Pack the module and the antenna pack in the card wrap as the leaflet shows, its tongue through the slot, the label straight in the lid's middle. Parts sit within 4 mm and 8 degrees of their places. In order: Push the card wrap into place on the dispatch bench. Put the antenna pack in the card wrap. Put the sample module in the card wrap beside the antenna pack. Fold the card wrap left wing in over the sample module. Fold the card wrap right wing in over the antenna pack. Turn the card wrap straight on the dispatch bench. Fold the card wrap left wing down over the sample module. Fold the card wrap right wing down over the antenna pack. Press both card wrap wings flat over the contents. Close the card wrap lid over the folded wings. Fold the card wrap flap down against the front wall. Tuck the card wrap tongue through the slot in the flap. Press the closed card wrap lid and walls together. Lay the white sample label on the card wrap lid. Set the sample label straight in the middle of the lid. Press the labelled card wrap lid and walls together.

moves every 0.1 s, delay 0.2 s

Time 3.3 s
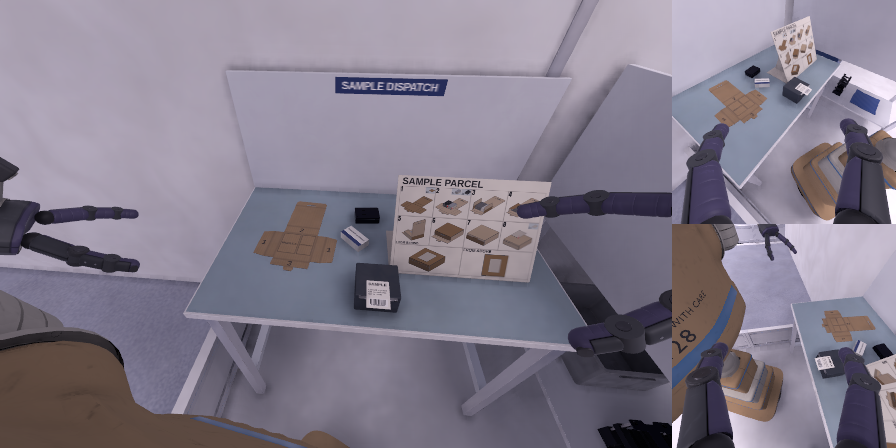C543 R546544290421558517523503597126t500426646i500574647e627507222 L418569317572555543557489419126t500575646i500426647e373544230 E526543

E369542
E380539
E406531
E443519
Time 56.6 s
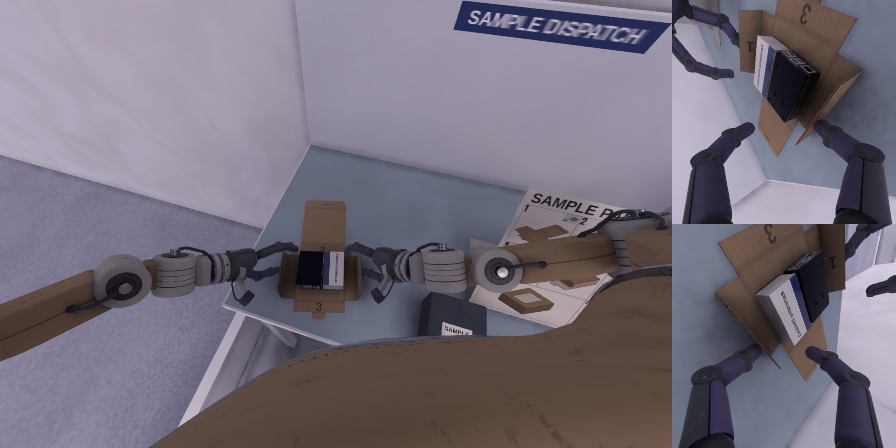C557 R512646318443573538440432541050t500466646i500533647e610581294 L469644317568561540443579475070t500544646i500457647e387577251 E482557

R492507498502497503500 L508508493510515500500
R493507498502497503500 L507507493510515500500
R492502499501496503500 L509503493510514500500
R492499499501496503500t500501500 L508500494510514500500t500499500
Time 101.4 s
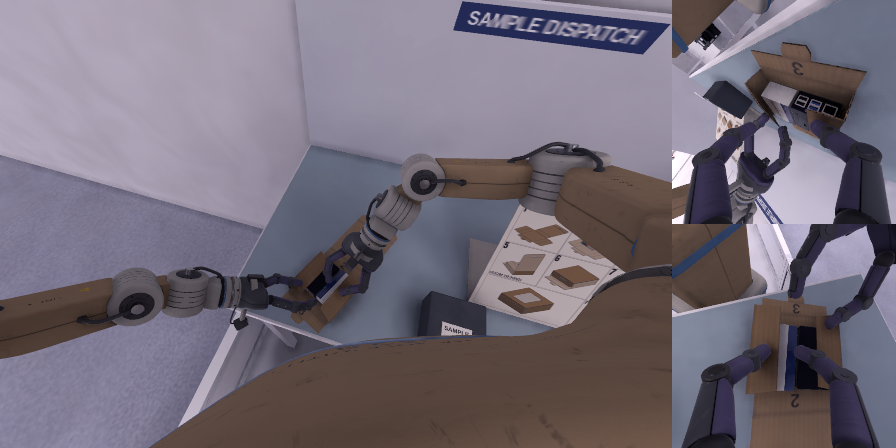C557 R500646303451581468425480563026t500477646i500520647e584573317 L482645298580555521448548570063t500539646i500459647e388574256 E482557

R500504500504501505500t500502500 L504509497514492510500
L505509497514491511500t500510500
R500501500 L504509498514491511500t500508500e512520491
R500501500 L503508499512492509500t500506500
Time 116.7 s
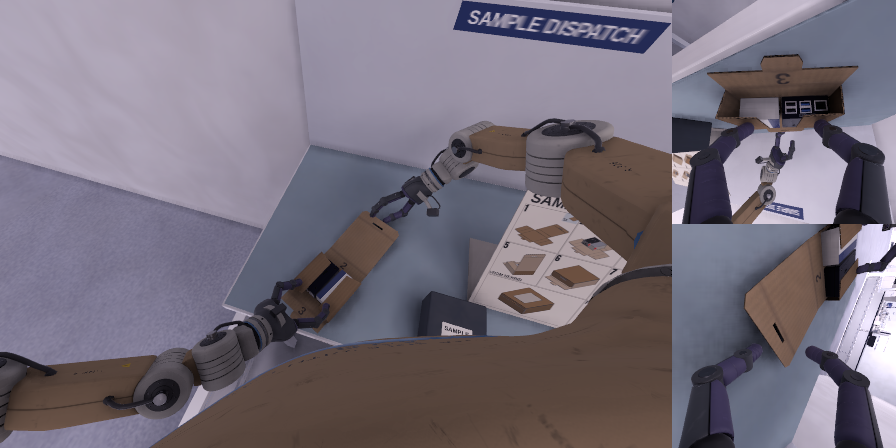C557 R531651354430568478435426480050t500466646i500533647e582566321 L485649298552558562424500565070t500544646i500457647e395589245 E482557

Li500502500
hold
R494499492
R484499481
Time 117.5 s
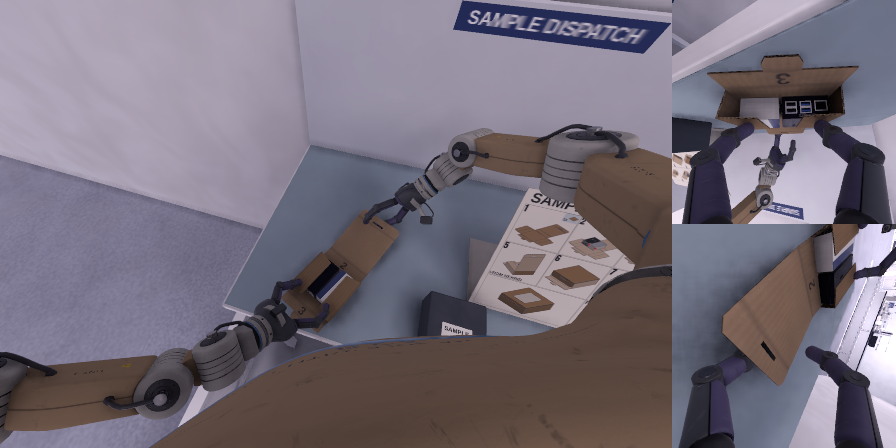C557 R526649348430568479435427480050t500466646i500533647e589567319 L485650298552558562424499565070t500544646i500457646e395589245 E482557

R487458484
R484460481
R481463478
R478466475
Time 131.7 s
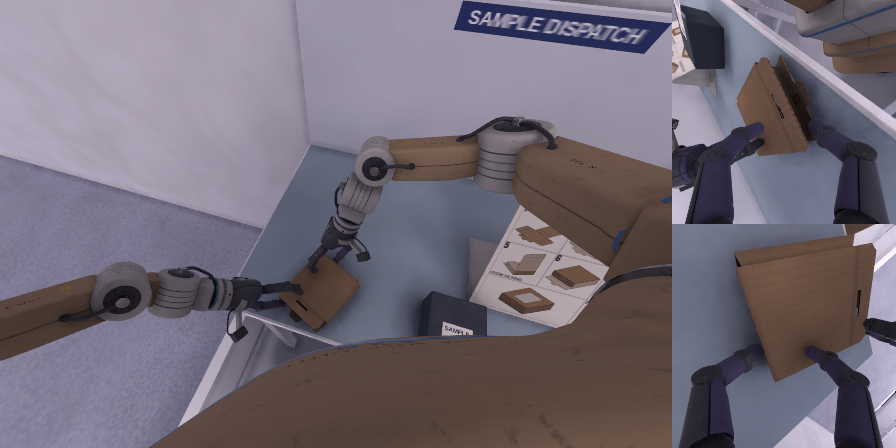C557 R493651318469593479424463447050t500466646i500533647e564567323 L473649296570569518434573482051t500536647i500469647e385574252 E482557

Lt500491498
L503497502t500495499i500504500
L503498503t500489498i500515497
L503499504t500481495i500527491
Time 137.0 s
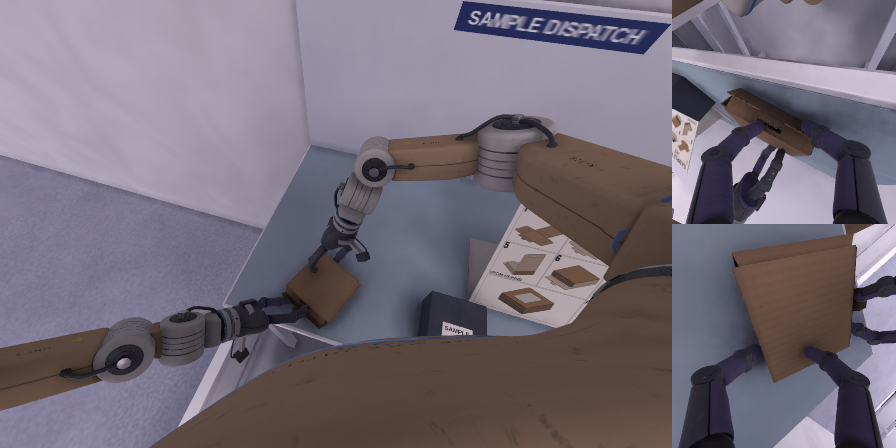C557 R493652318469593479423463447049t500466646i500532646e564566324 L474654293566563540426550544045t500529647i500467648e385580245 E482557

L497496501499510486500i500506499
L497497501501515490500
L497498501503518493500t500498499
L498498500504518495500
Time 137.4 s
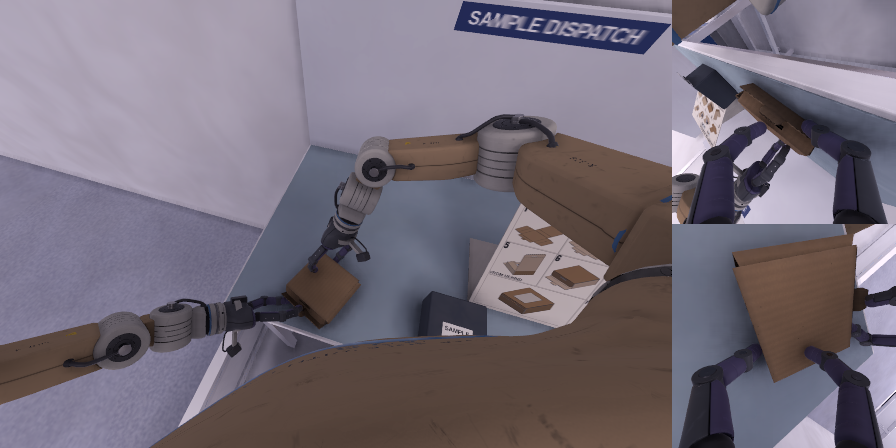C557 R494652318469593479423463447049t500466646i500532646e564566324 L473653293582549529443565551040t500529647i500472647e384580244 E482557

Ri500499502 L499497500503514496500t500497500
Ri500500502 L500496500502509498500t500497500
L501496500501504499500
Ri500500501
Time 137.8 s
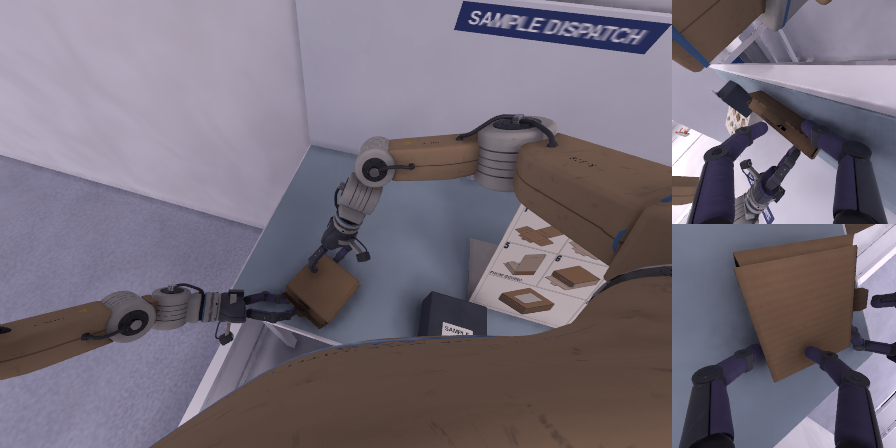C557 R494652318469593479423463447049t500467646i500532646e564566323 L472654292590542513460565564039t500529646i500473647e388579250 E482557

L502497500500501499500t500496499
hold
hold
L502496500503506503500t500496499
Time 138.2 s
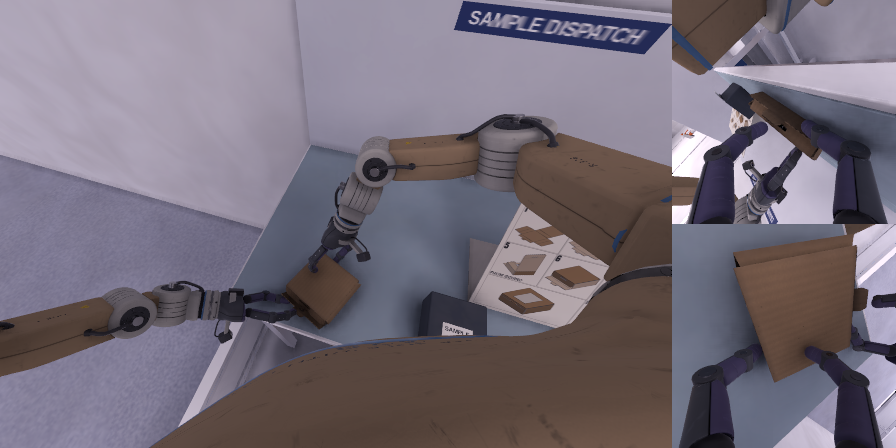C557 R494652318469593479424463447049t500467646i500532647e564566323 L471654292590542511461565565039t500528646i500473647e389578251 E482557

L502497499507511507500
Ri500501501 L502497499508513509500t500495499
Rt500500499 L502497499508512509500e505482520
L503496499508507509500
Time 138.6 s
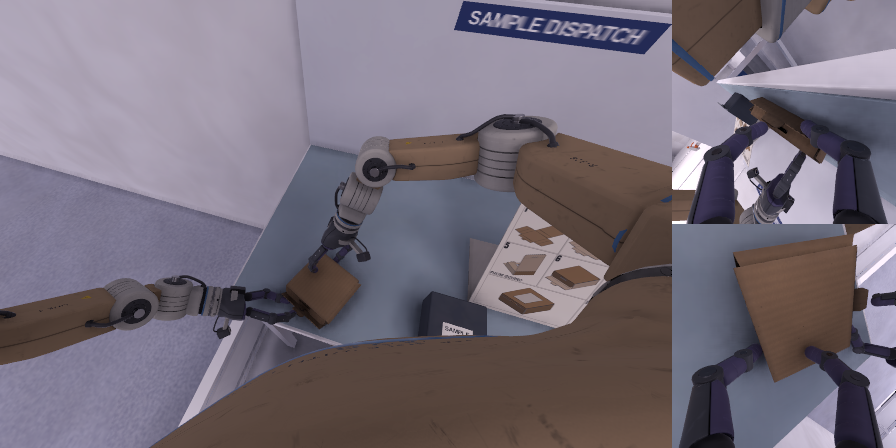C557 R494652318469593479423463447049t500467646i500532646e564566323 L471654292588548505464559572038t500528646i500473647e389576254 E482557

L504496498507501509500
L504497498504495506500t500496499
Rt500500501 L504497499501492502500
L504497499500490500500
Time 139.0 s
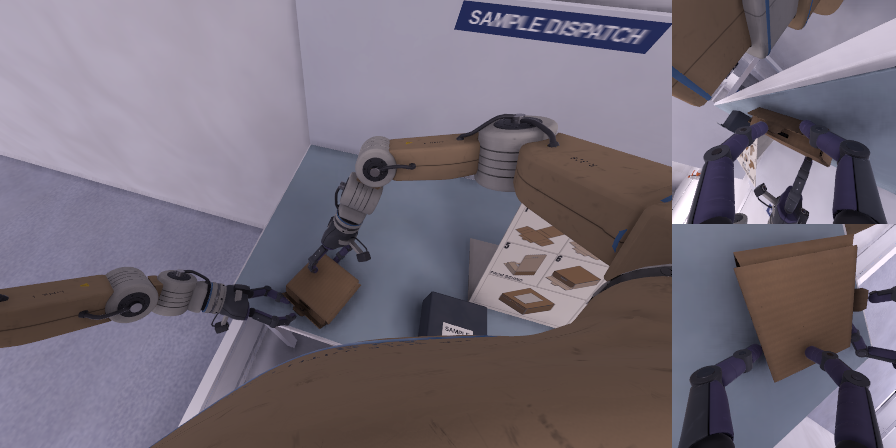C557 R494651318469593479424463447049t500466645i500533646e564566323 L472654291581559505461546580037t500526646i500473647e389570259 E482557

L504496500499489499500
L505496500498486499500
Ri500501502 L505496501498483500500t500498500
L505498500498481501500t500499500
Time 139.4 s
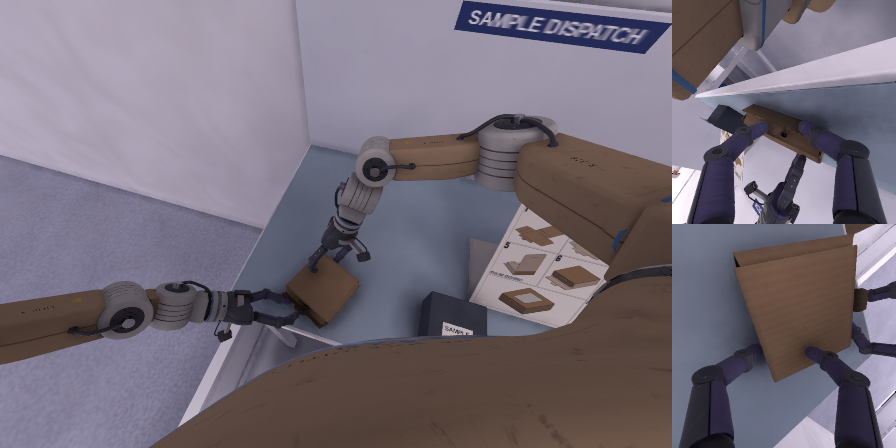C557 R494651318469593479423463447050t500466646i500533646e564566323 L473654292579559517449547572036t500525646i500473647e386572255 E482557

Ri500502502 L505499500498481503500
L505499500499483506500t500501500
L505500501501486509500
Ri500502501 L505501501503490511500t500502500e508506504
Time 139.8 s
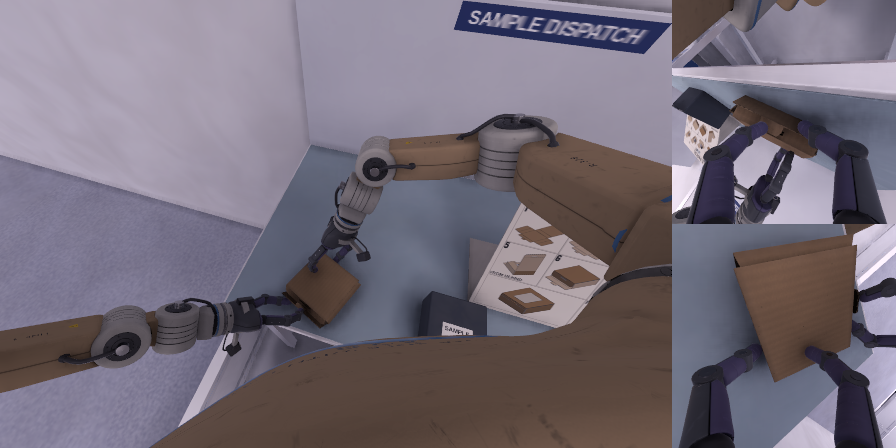C557 R494651318469593479423463447050t500466646i500533647e564566324 L474654293570562534431547556034t500524646i500473647e384576249 E482557

L504501500504493512500e510505507
L503500501504497509500t500502500i500501500
L503500501503501506500
hold
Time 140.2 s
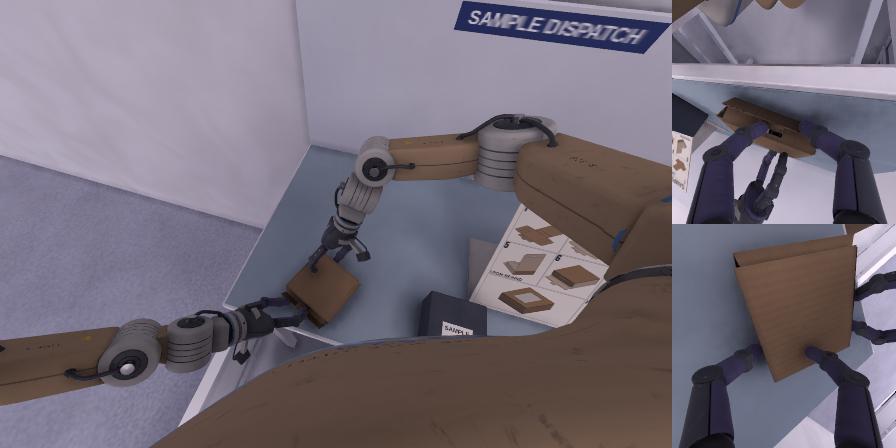C557 R494651318469593479423463447050t500466646i500533647e564566324 L475655293555570545419534547036t500526646i500473646e387579249 E482557

Lt500501501
hold
hold
Ri500502501 L501498502499499497500
L501497502497497494500t500502500
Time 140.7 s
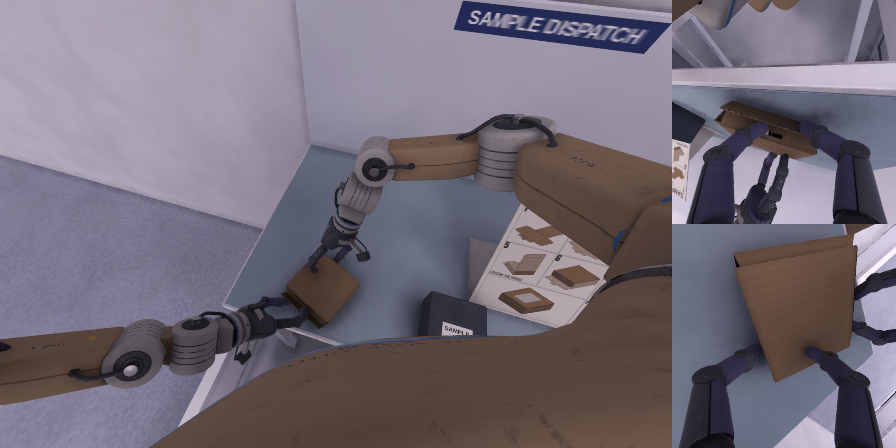C557 R494652318469593479423463447050t500466646i500533647e564566324 L475655293553571545418530549036t500526646i500473646e388579250 E482557

L501497502497497494500
L501497502498498495500
L500497502499499497500t500501501
hold
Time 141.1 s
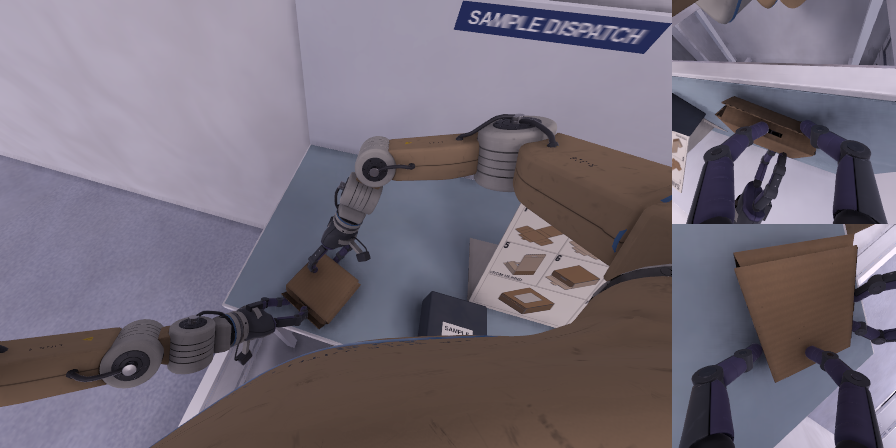C557 R494652318469593479423463447050t500466646i500533646e564566324 L475655293556570545418537545037t500527646i500474646e387579249 E482557

hold
hold
L500498501500499499500
L499498500
L499499499500498500500t500500499
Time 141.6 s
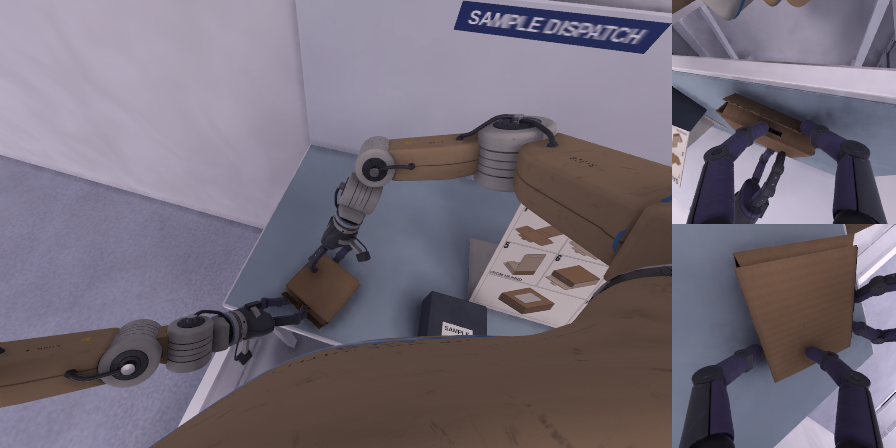C557 R494652318469593479423463447050t500466646i500533646e564566324 L475655293557569545419539544037t500528646i500474646e386579248 E482557

L499499498t500500499
L500498498499499500500
L500498499t500499500
L500498499500500500500
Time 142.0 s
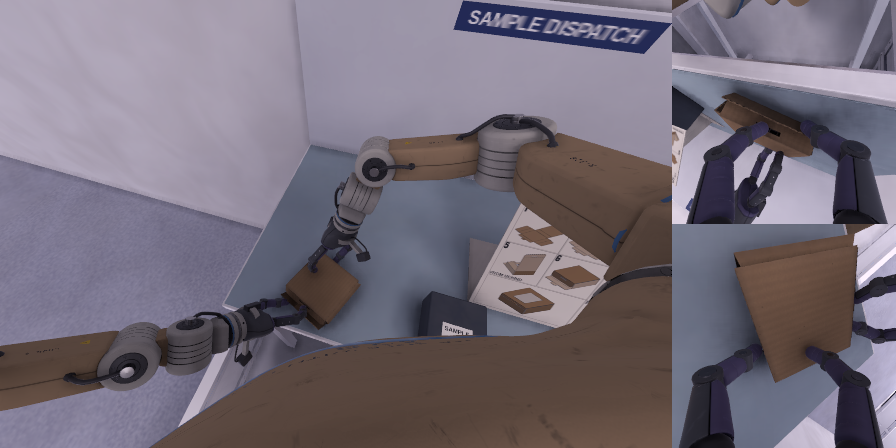C557 R493652318469593479423463447050t500466646i500533646e564566324 L474655293556569546418539541037t500528646i500474646e386580247 E482557

hold
hold
L502499500501497503500t500498500
L503500500501494507500
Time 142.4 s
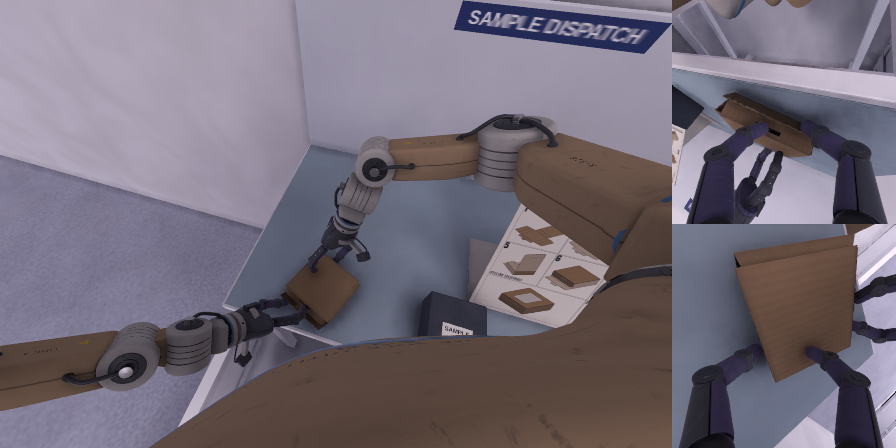C557 R494652318469593479423463447050t500466646i500533646e564566323 L474655293556569545418540541038t500528646i500474646e386579247 E482557

L503499500500493507500
L503499501500493505500t500498500i500499500
L502500501500495503500i500499501
hold
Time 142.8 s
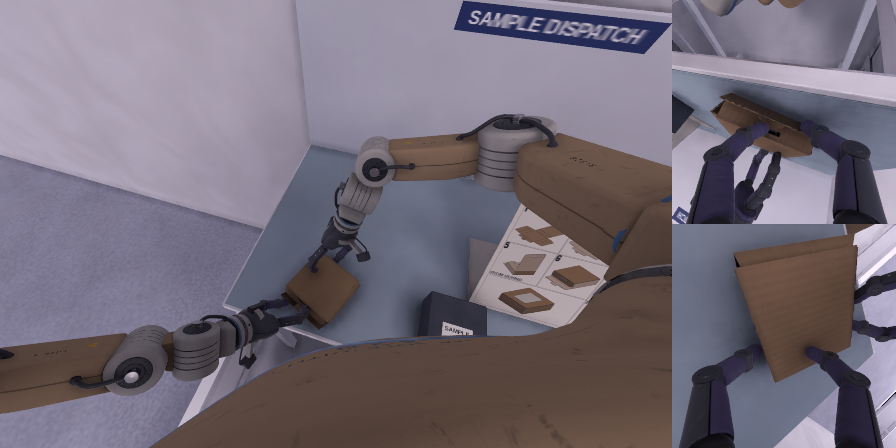C557 R494652318469593479423463447050t500466646i500533646e564566324 L475655293548573549413534535037t500528646i500474646e388581248 E482557

L501500502
Lt500498499
hold
Ri500502502 Li500498502
hold
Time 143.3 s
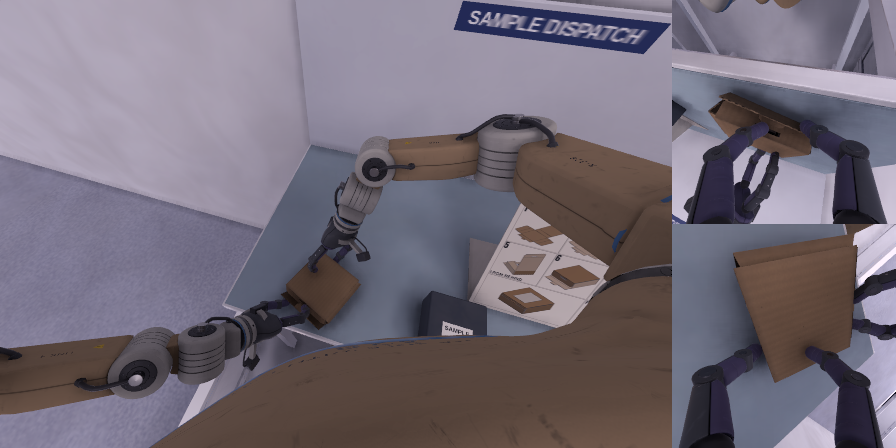C557 R494652319470593479423463447050t500466646i500533646e564566324 L475655293545574550411533532036t500527646i500474646e389582248 E482557

L501500502500502497500
L500499503500506493500
L500498503500508492500
L500498503500508493500t500499500i500497501
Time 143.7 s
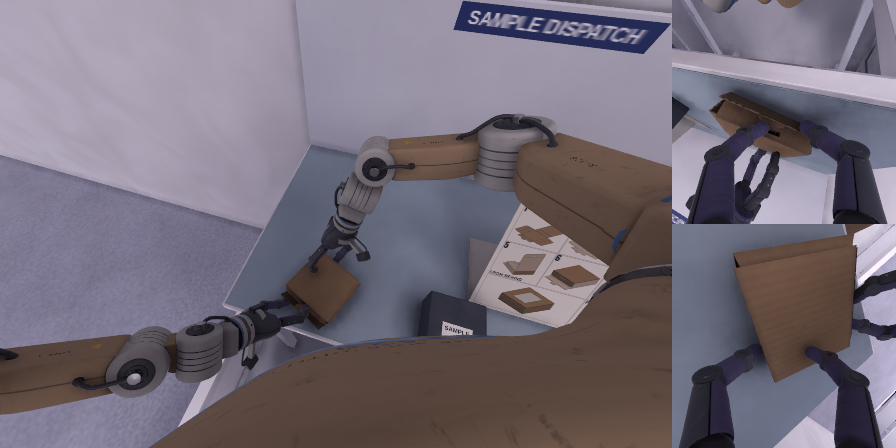C557 R493651319469593479423463447050t500466646i500533647e564566324 L475655293549572549413535534035t500527646i500474647e389582248 E482557

L501497502500505496500
L501497501501502498500
L502498501501501499500t500501500
L502498501
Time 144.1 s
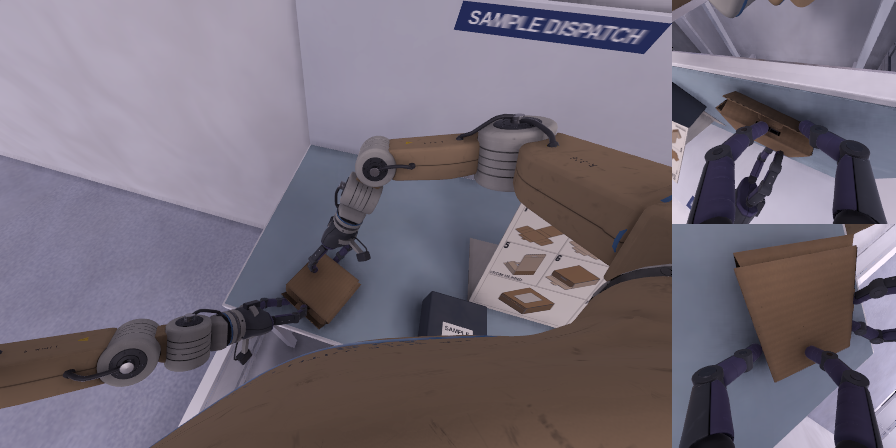C557 R494651318469593479423463447050t500466646i500533647e564566324 L475654293558568544419542542036t500526646i500474647e386579248 E482557

Li500498500
hold
Ri500503501 L502498501500500499500
L501497501499500497500t500500501
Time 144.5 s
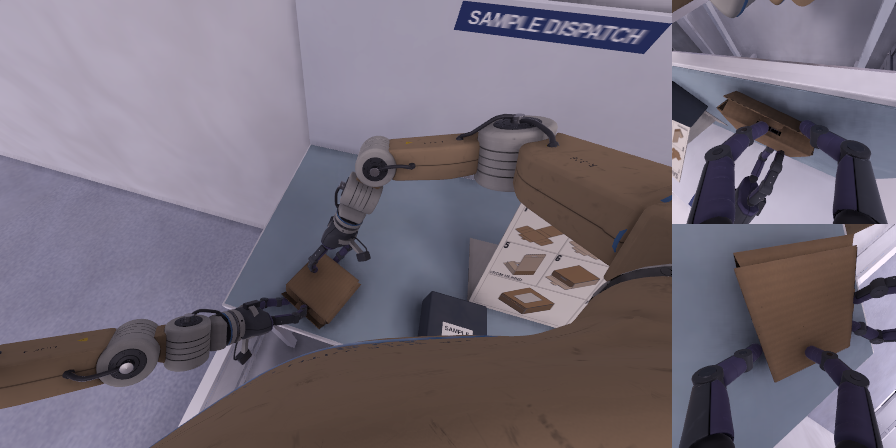C557 R494651318469593479423463447050t500466646i500533647e564566324 L475654293559568544420542542036t500527646i500474647e386579247 E482557

L501497502499500496500
L501497502500502497500
L501498502501504499500i500498500
L502498502502505500500
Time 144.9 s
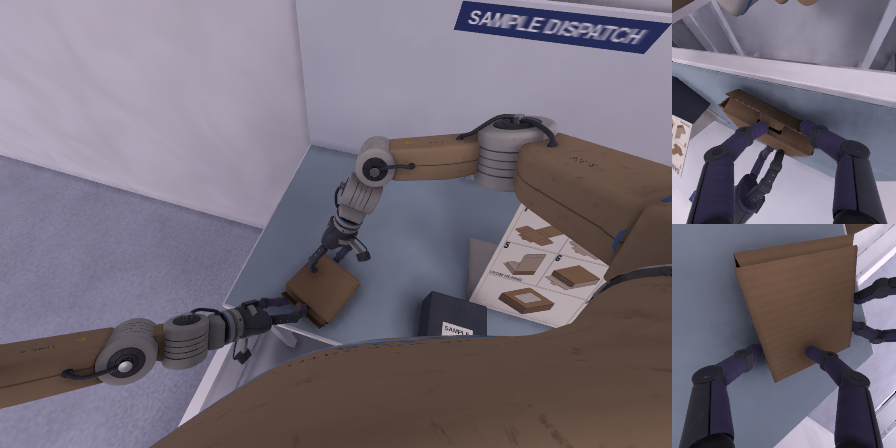C557 R494651318469593479423463447050t500466646i500533647e564566324 L475654293561566543421546542037t500527646i500473647e386579247 E482557

L502498502502505500500i500501500
L502498502502503500500
hold
hold
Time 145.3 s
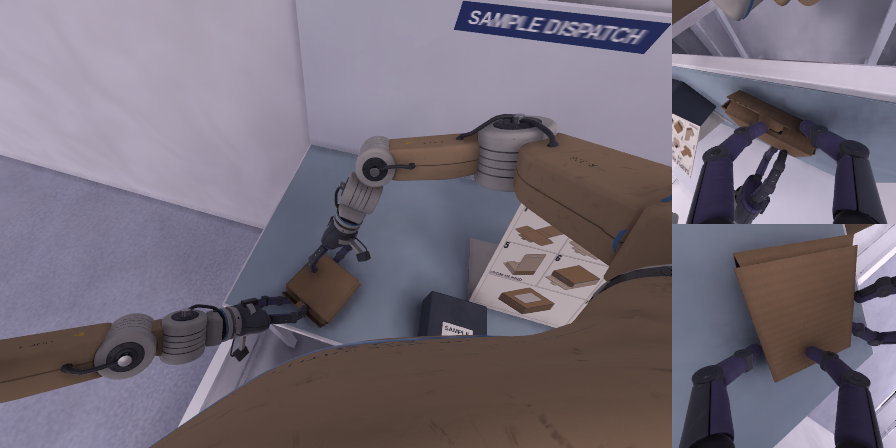C557 R494651318469593479423463447050t500466646i500533646e564566324 L475654293564566540424545547038t500527646i500472647e385578248 E482557

Li500502500
L502498502501501500500i500502499
L503498502502503501500
Ri500502501 L503498503503505502500t500500499
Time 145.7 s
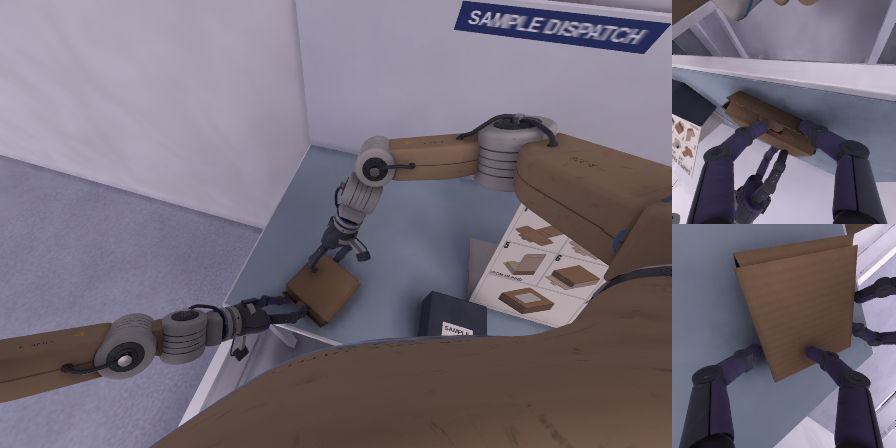C557 R494651318469593479423463447050t500466646i500533646e564566324 L475654294564565540424545548038t500527646i500473647e385578248 E482557

L503498503503505502500
L503498503502505501500
hold
L504497504502502500500i500502500
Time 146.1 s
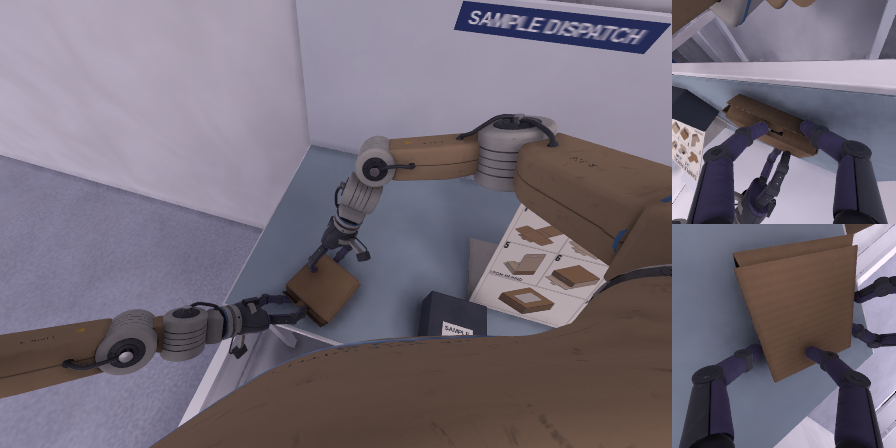C557 R494651318469593479423463447050t500466646i500533646e564566324 L475654294564566538426542553037t500527645i500474646e386577249 E482557

Lt500496500i500507499
Lt500493499i500512497
Li500511497
Rt500501499 Li500509498
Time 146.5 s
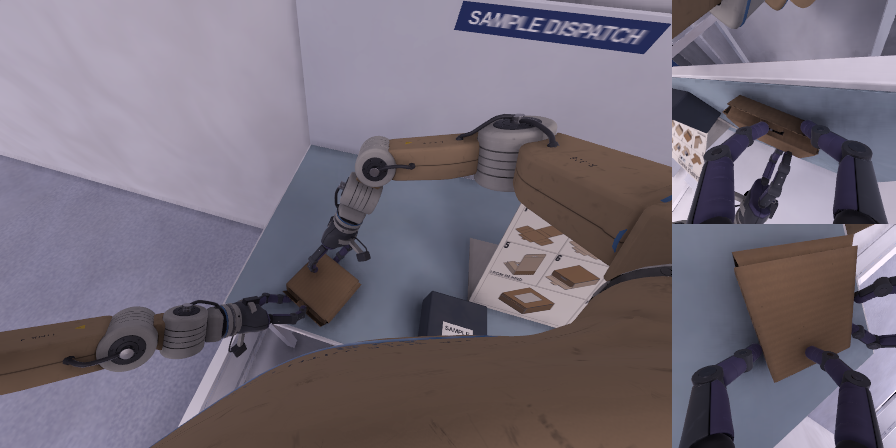C557 R494652319470593479423463447050t500466646i500533646e564566324 L475654294565566537427541554037t500528646i500474646e386577250 E482557

Lt500495499i500505499
L503497503501502499500
L503496503501503498500t500496500i500503500
L504496504502504498500e502495507
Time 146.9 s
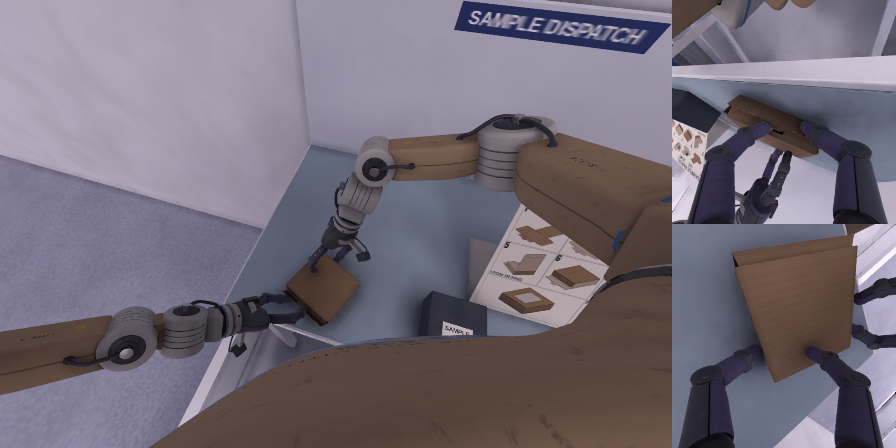C557 R494652318470593479423463447050t500466646i500533646e564566324 L475654294565566537427541554035t500528646i500476646e386577250 E482557

Ri500502502 L504496504502506498500i500501500
Rt500501500 Lt500497499i500499500
L504496502501504499500t500499500i500495501
Lt500499500
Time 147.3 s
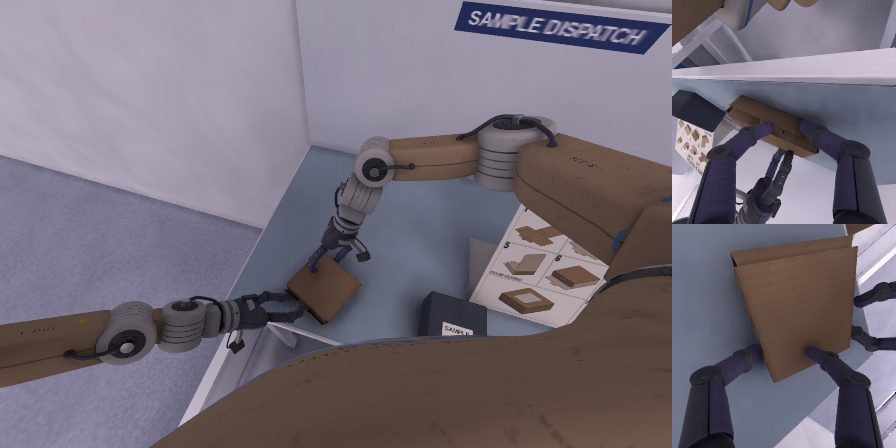C557 R494652318470593479423463447051t500466646i500533646e564566324 L475654294568565534431543558032t500527646i500478646e386575251 E482557

Rt500502501 Lt500499500
hold
hold
L503496503501505498500t500498500
L503495504502508497500
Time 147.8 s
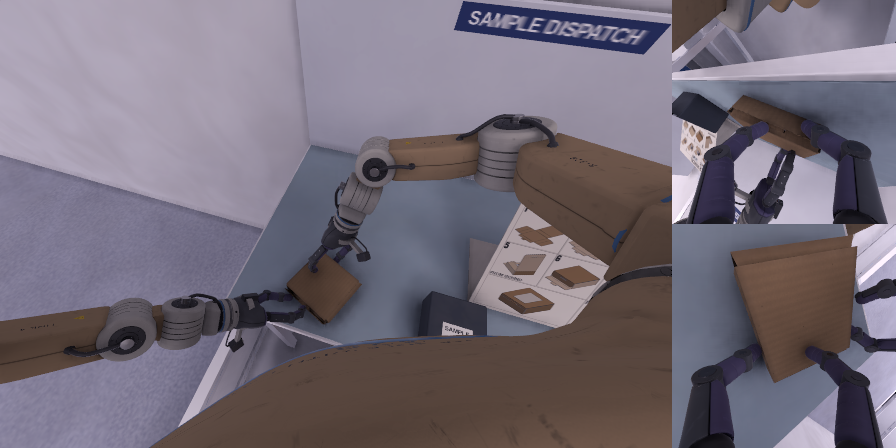C557 R494652318470593479423463447050t500466646i500533647e564566324 L475654294569565533432543559038t500528646i500474646e386575252 E482557

L503495504502508497500t500497500
Rt500502499 L503495503501506497500
L504495503501504498500
L504495502502501499500t500496499
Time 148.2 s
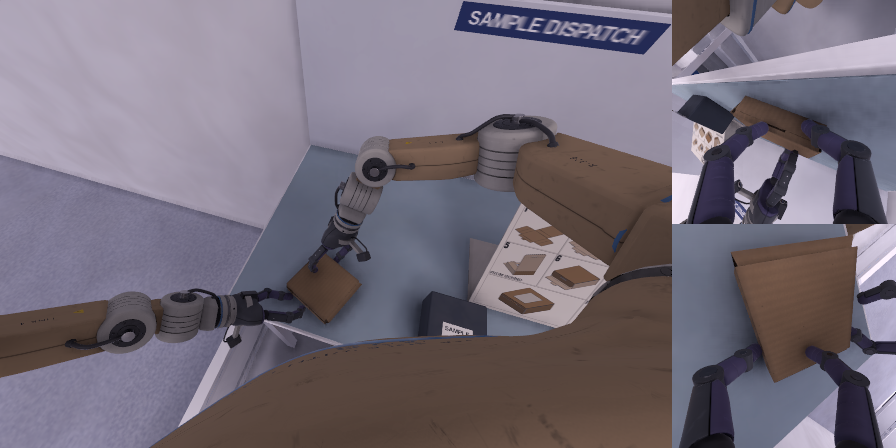C557 R494652318470593479423463447050t500466647i500533647e564566324 L475653294572563528437544564038t500529646i500474646e386574253 E482557

Ri500502501 L502494498502496500500
L499494493501491502500t500496499
L493494485501490505500
L489493482502491506500t500501500
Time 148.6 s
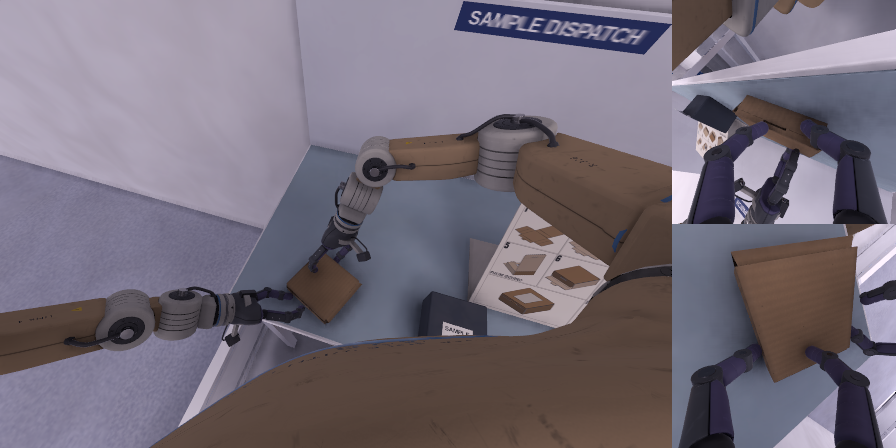C557 R494652318470593479423463447050t500466646i500533647e564566323 L475652294573562528437544564036t500527646i500474646e385573253 E482557

L491494486502495505500
L496496493t500502500
R500502497i500501501 L498498497501499501500
L500499499
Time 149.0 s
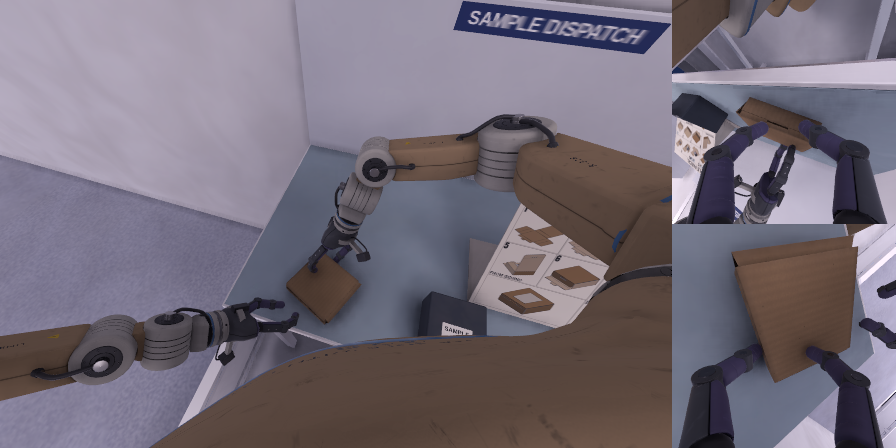C557 R494652318469593479423463447050t500467646i500534647e564566323 L471650289564567537427538557035t500526646i500474646e381573247 E482557

L500500499500500500500
hold
Ri500500501 L500499499
R500501497t500499500i500502500
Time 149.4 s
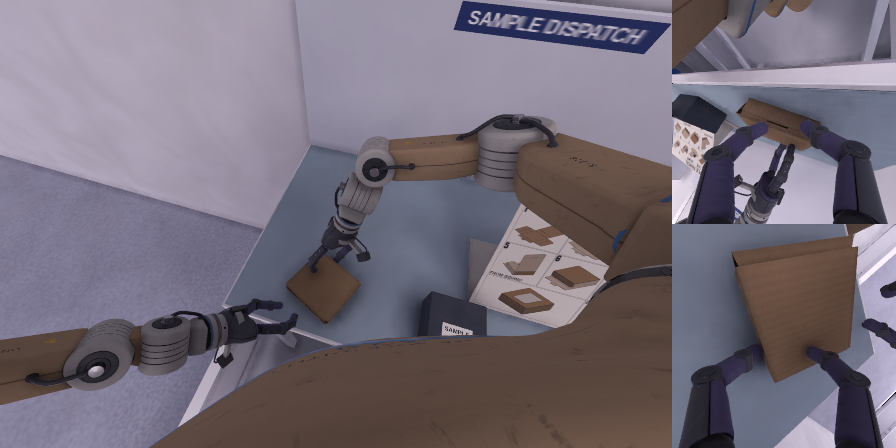C557 R494652318469593479423463447051t500467646i500534647e564566323 L471650288563567538426537557036t500527646i500474646e380574246 E482557

R502498499
R504492502t500498500i500503500
R506482506
R508477507i500499500
R506482505i500499500
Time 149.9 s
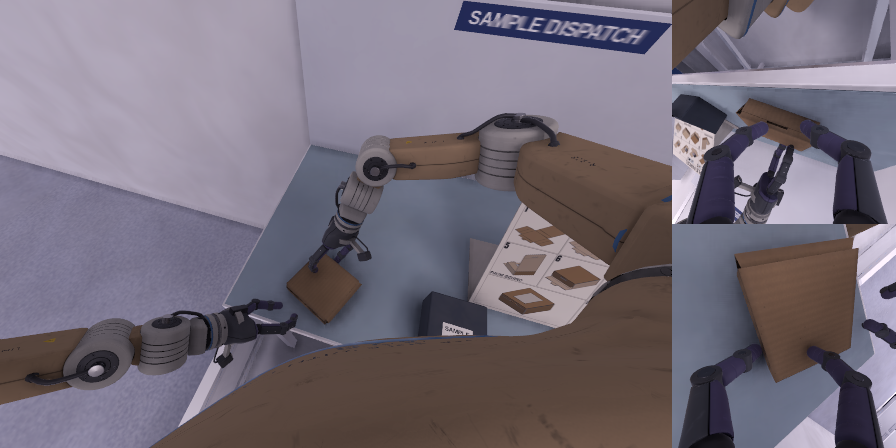C557 R494651319470593479423464447053t500466646i500535647e565565324 L471650288563567538426537557036t500527646i500474646e381573246 E482557

R503491502
hold
hold
hold
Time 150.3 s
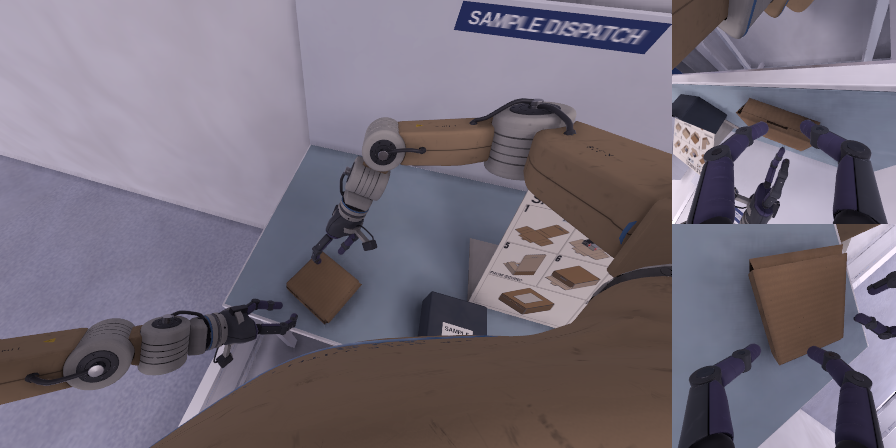C557 R496644321470593480423464447054t500465646i500535647e567561325 L471650288563567538426537557036t500527646i500474646e380573246 E482557

hold
hold
R502499500
hold
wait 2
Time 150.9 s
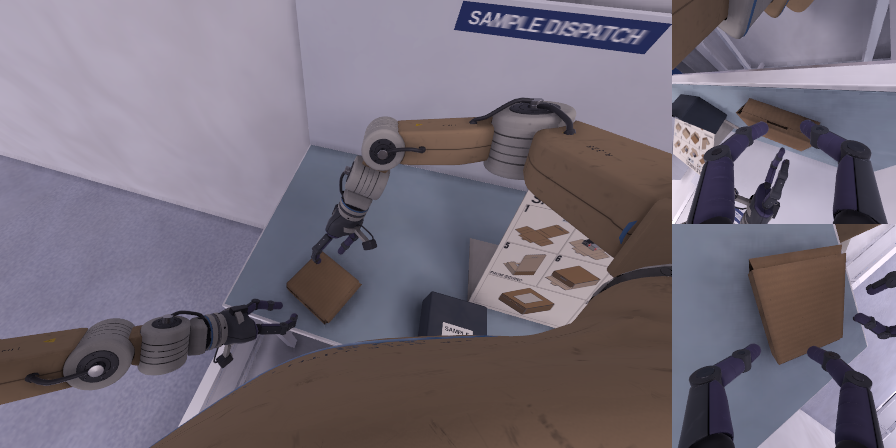C557 R497644321470593479423464447054t500465646i500535647e567561325 L471650288563567538426537557036t500527646i500474646e381573246 E482557

R516497487t500502500i500496500 L491496512
R531497475t500506499i500490498 L484494526
R537499467t500503500i500496499 L490494536
R532503464t500499500i500502500 L503497537e513493524
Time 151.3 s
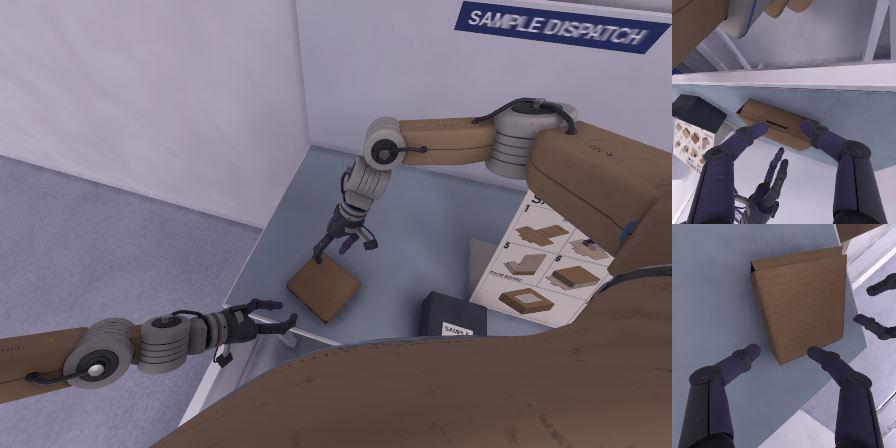C557 R499644320470593480423464447053t500465646i500535647e570561325 L470650290563567538426537557036t500527646i500474646e380573246 E482557

R522506457t500498501i500504501 L515498536
R508507454 L524499532
R491507455 L527500524
R479506459 L527500516
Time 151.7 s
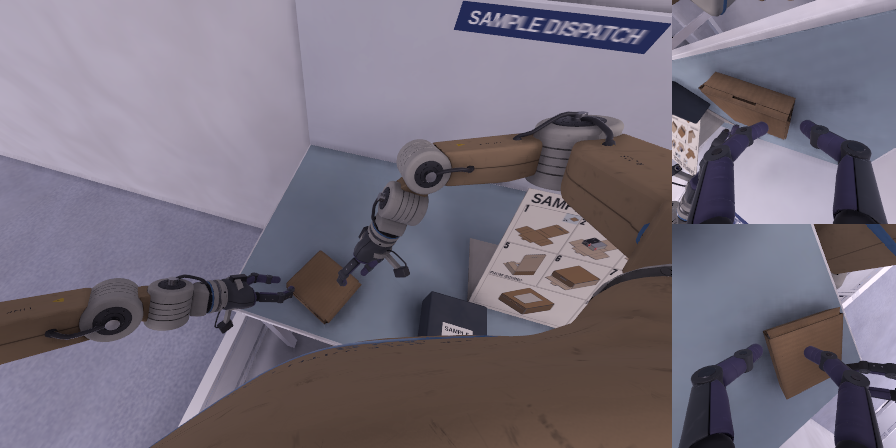C557 R511645305470593480423464447049t500467646i500532646e583565322 L469649305564567538427538557036t500527646i500474646e384570255 E482557

R473504471 L520500507
R474502483e469505501 L511500500
R480500494 L506499496
R488498503 L504498496
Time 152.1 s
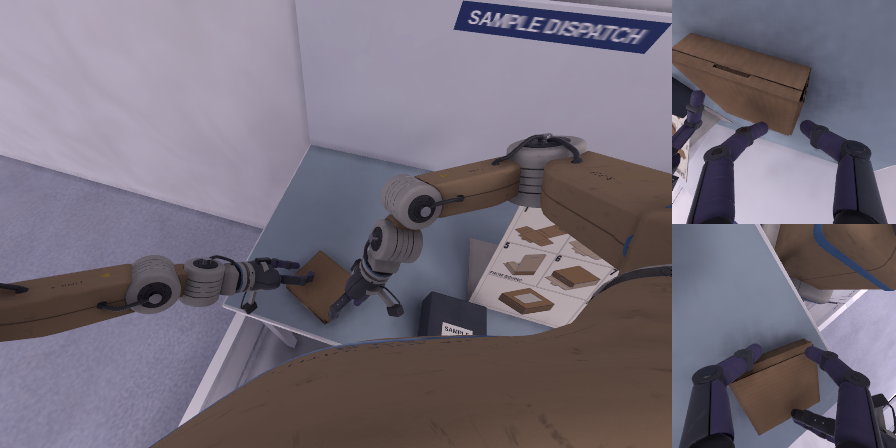C557 R505648289470593480423464447049t500467646i500533646e575572320 L479649313564567538427538557036t500527646i500474646e393572262 E482557

R492498505 L504498496
R494499505 L503499496t500499500
R496499503 L502499497
R499498500 L500498499t500498501
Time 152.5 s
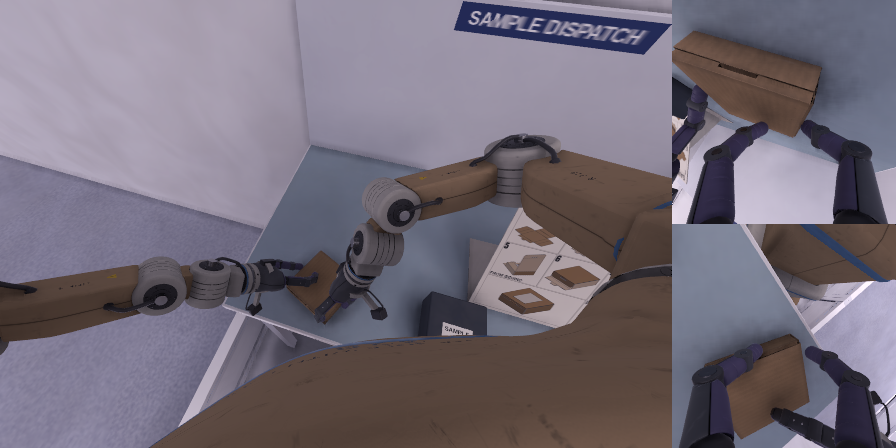C557 R499648289471593479423464447049t500467646i500533646e569572320 L481649312563567538426537557038t500528646i500474646e395573262 E482557

R505495495 L496496504
R510493491t500500499 L492493507
R510494491 L492494506
R506497494 L496496503t500500499
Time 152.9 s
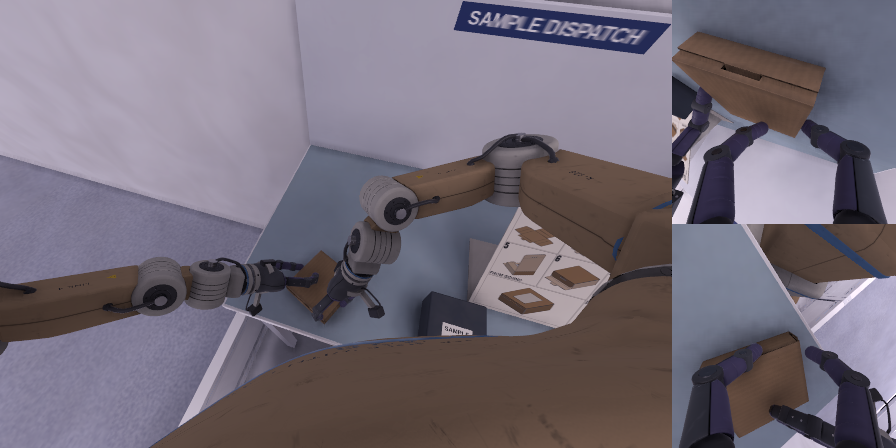C557 R498648289470593479423464447050t500466646i500533646e568571321 L481649313564567538427537557037t500527647i500474646e394573262 E482557

hold
hold
Rt500500501
hold
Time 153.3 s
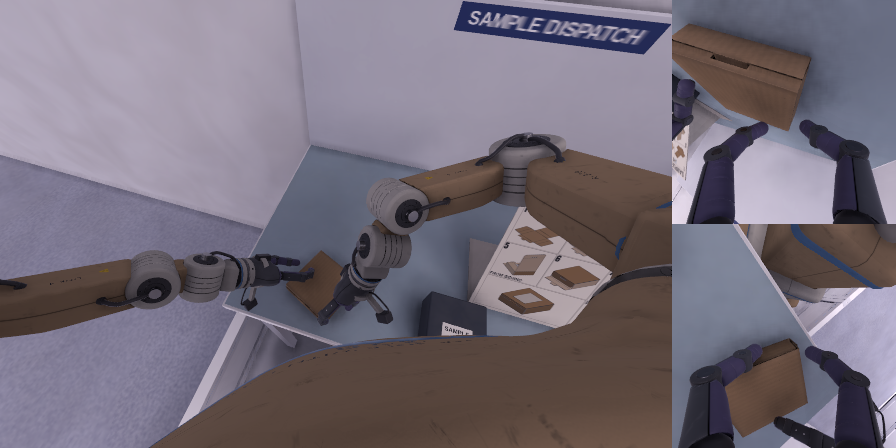C557 R501647287470593480423464447050t500466645i500533646e570571321 L479648315564567538426537557036t500527646i500474646e393571262 E482557

R500497499t500505500i500494500 L500497499t500496500i500505500
R502488501t500502500i500497500 L500487499
R504477503t500510498i500485497 L500476499t500496500i500505500e493485505
R505468505t500505500i500495500 L500467499t500496500i500505500e491479506
R505464505t500504500i500496500 L500463499t500499500i500501500e491478505
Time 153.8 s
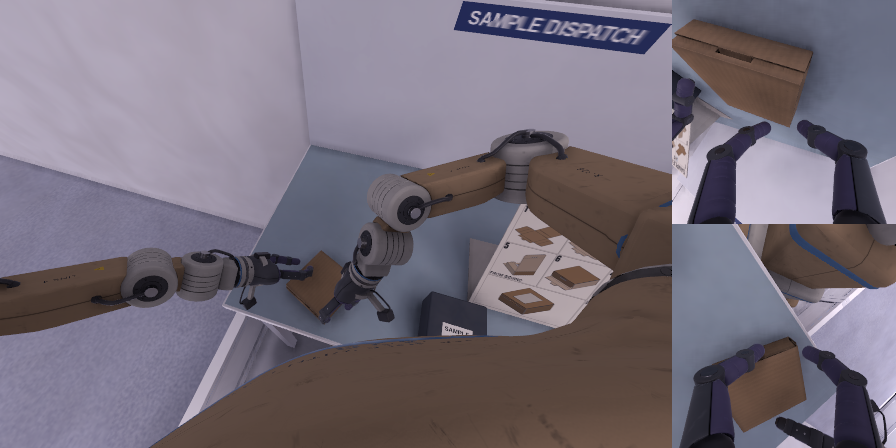C557 R502643288470593480423464447043t500469646i500529646e571570321 L479644315563567538426537556029t500523646i500478646e393570262 E482557

R505466505t500503501i500500501e500470511 L500465499t500494498i500509497e492479504
R505472503t500508498i500489497e500470510 L501471499t500498500i500502500e495482504
R503482501t500502500i500499500e500480506 L500482499t500496499i500507498
Rt500506498i500492498 Lt500502501i500498501
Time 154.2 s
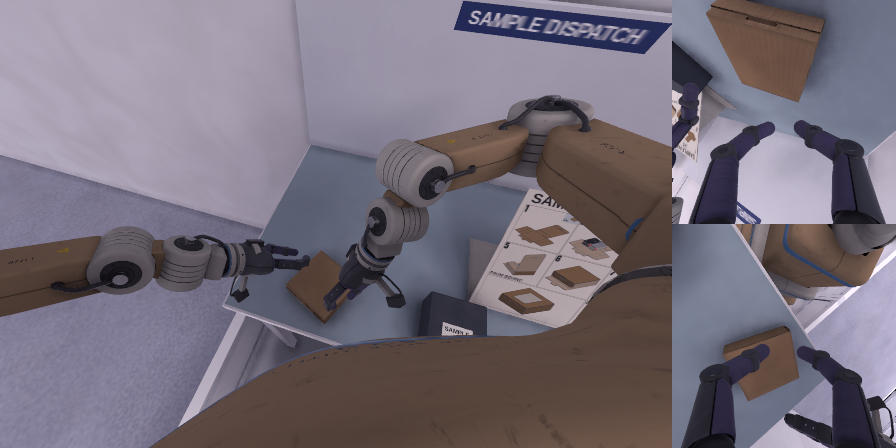C557 R504630290470593480423464447029t500476646i500522646e572560325 L479630314563567539426537556018t500518645i500484645e389561264 E482557

Rt500498501i500504502 Lt500501501
hold
Li500498501
B498502493
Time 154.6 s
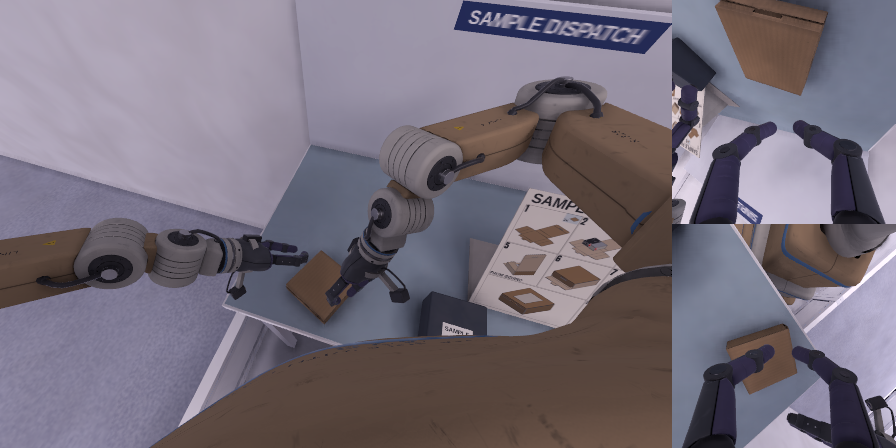C557 R504627290470593480423464447022t500480645i500518646e572555327 L479627314563567538426537557019t500519646i500483646e388558264 E482557

B495506481
Ri500501500 B491510467
B488514454
B486517443
